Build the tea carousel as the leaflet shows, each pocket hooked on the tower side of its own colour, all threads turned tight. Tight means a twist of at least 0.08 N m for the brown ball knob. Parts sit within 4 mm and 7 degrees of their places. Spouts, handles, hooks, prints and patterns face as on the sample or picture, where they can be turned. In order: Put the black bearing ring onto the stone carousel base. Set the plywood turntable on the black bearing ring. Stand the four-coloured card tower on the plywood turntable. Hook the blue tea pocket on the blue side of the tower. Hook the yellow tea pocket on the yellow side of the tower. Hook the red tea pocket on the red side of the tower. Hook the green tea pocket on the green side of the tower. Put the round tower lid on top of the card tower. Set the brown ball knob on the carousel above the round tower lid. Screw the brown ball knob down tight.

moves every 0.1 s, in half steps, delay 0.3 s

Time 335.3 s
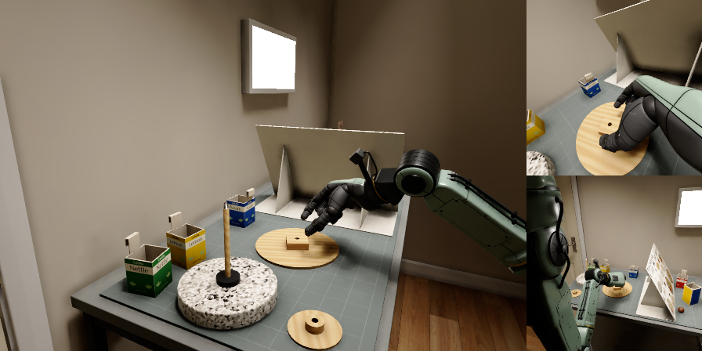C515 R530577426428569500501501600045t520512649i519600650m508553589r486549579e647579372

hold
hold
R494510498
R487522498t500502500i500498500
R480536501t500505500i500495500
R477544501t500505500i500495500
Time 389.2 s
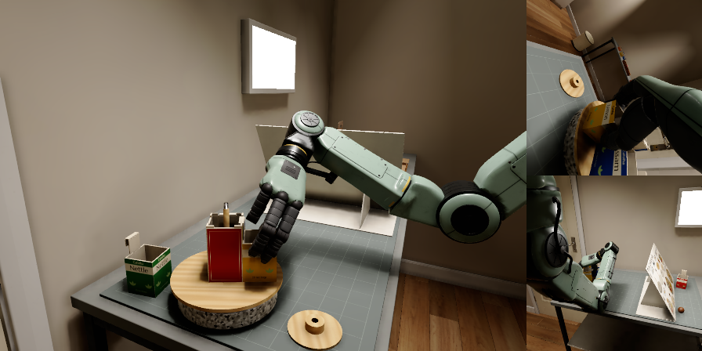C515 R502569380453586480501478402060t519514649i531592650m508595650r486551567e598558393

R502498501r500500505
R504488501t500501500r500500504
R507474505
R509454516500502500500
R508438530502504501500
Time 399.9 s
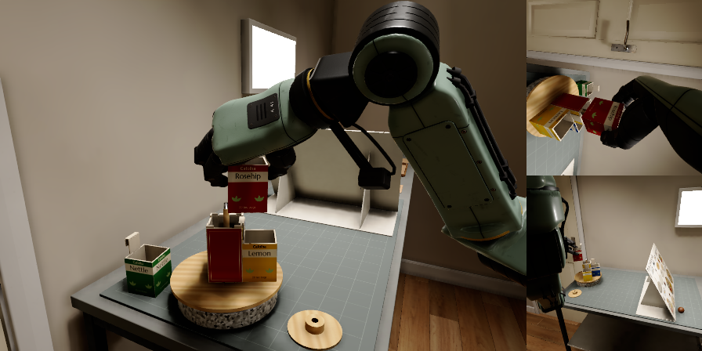C515 R495534364492558581400500491052t521519649i531591650m508590650r486552568e591552346

R483584518
R492560526499500502500
R500536522
R502516511
R499504504
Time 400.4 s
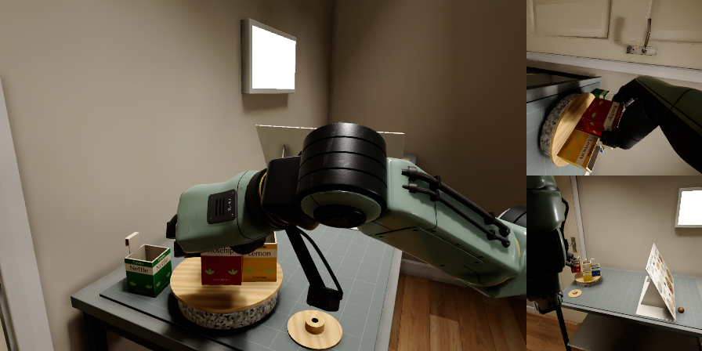C515 R487559359499558582400500498052t521519649i531591650m508590650r486552568e593553345

Rt499511499i500496500
hold
hold
hold
hold
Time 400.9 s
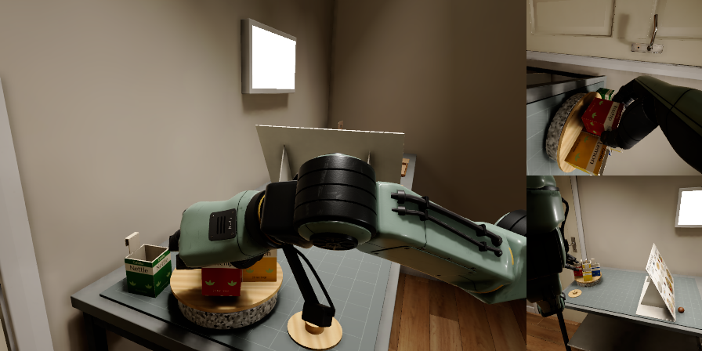C515 R487564362498558581400499498052t520519649i531591650m508590650r486552568e595555347

R501502506499500497500
R500504510
R500508507501500498500
R501514503
R501518498
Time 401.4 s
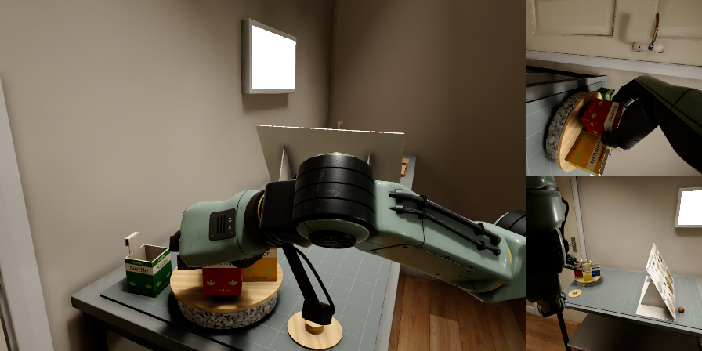C515 R487564363498558581400500498053t519519649i531591650m508591650r486552568e595555347

R501516498
R500512500
R500506500
hold
hold
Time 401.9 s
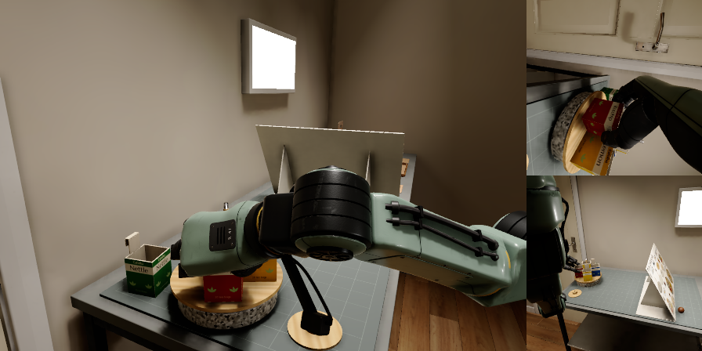C515 R487568363499558582400501498053t519519649i531591650m508591650r486552568e595556347

R504500501498494499500
R510500500498486499500
R516500501500476500500
R522500503500470500500
R525500505500466500500
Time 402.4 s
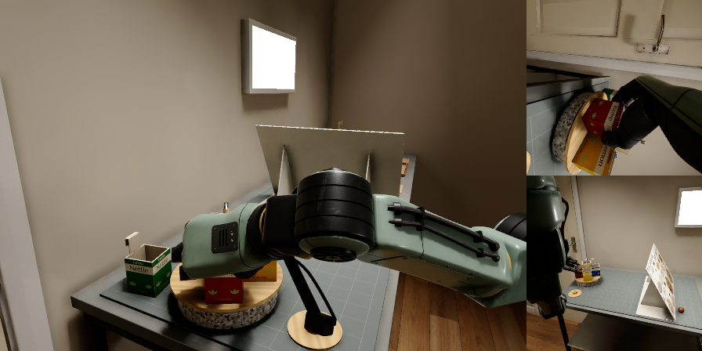C515 R487569363496558581400501494053t519519649i531591650m508591650r486552568e596557348

R524500507500466500500
R523500509500466500500
R522500510500466500500
R521500512500466500500
R520500514500466500500
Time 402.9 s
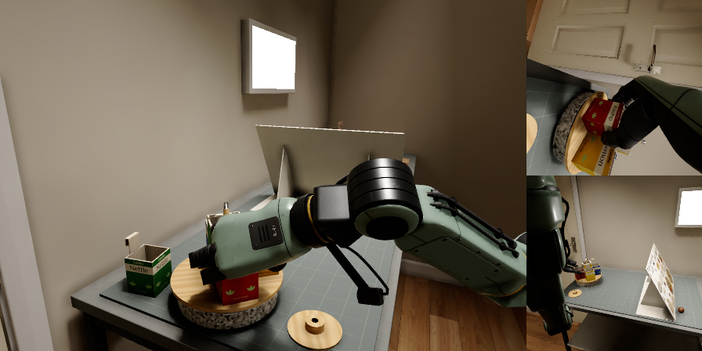C515 R492569364472558576407501465053t519519649i531591650m508591650r486552568e609567355

R520500514500466500500
R519500515500466500500
R518500517500466500500
R516500519500466500500
R514500519500466500500
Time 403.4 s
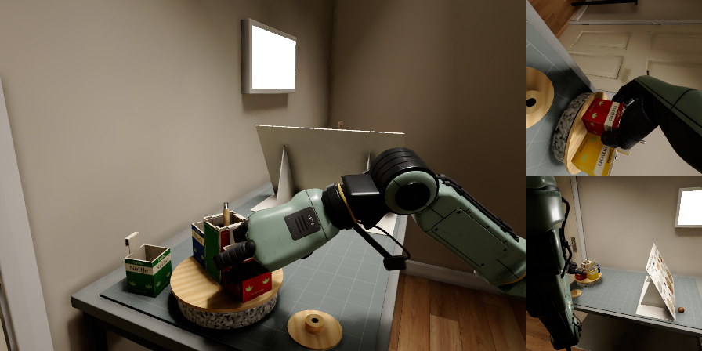C515 R497569367448558563424501435053t519519649i531591650m508591650r486552568e621573363

R514502519498466499500
R512500521498466499500
R511502522500466500500
R510502521500466500500
R507502522499466497500
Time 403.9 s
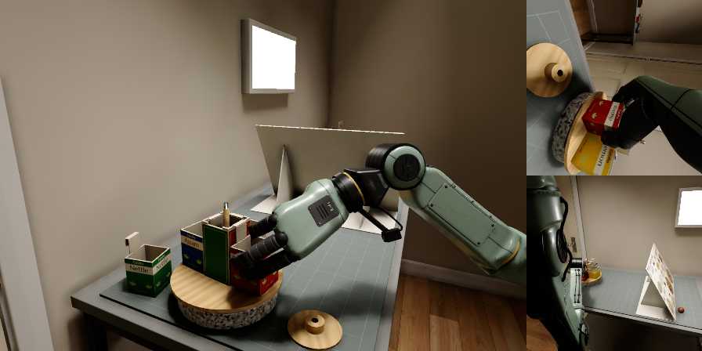C515 R501569371430558542449501414053t519519649i531591650m508591650r486552568e627575370

R506500523499466497500
R504500522500468500500
R502500518500474500500
R502500511498482499500
R502500501499496497500
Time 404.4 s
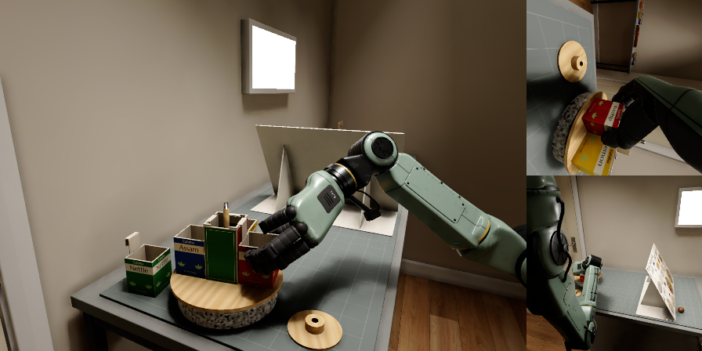C515 R503569376420558517480501402053t519519649i531591650m508591650r486552568e625574377

R499500494501508498500
R499500494500508500500
hold
hold
hold
